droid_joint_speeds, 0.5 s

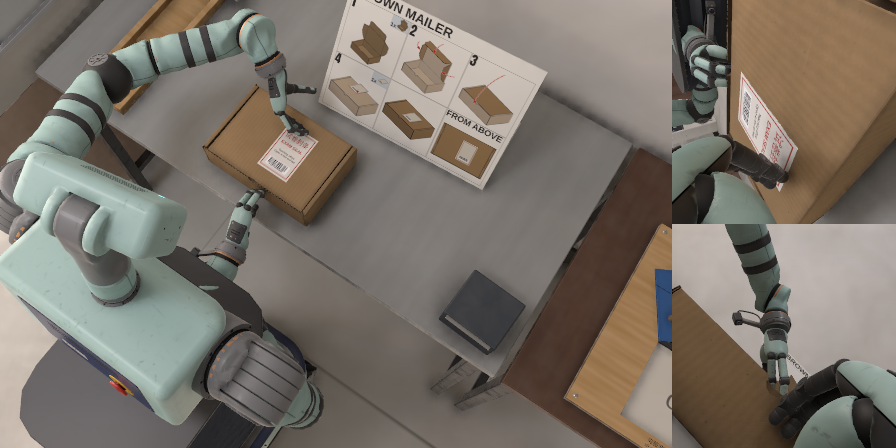R joints 11 12 -68 109 -63 -75 103, 367 43 40, 81 13 -57, 56 9 82, 24, tips 13 21 105, 18 58 105, 3 57 105. L joints 71 39 -53 68 -93 89 5, 577 58 99, 42 -62 -67, 90 34 25, 76, tips 13 6 105, 17 -80 107, 4 -85 105. Torso joints 200. Base. Camera 51 -390 1318, 27 20 -94, 57 -82 -1

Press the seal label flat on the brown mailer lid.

[0.01, -0.01, 0.01, -0.02, 0.00, 0.01, 0.01, 0.70, 0.000, 0.000, 0.000, 0.000, 0.000, 0.000, 0.000, 0.000, 0.000, -0.17, 0.16, 0.05, 0.47, -0.03, -0.14, 0.28, 0.03, 0.000, 0.000, 0.000, 0.002, -0.006, -0.003, 0.000, 0.000, 0.000, 0.000, 0.000, 0.000, 0.000]
